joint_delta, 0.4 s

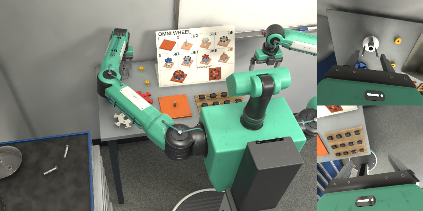R joints 111 55 -90 124 -70 98 -110, 446 -230 250, 0 0 -100, 0 -100 0, 110. L joints 93 38 -101 54 97 -84 12, 763 400 79, 0 0 -100, -6 -100 0, 66. Torso joints 575. Base. Camera -615 450 1362, 64 -11 -76, -17 -99 1

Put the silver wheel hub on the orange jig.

L480498503495493517499500 B500500500
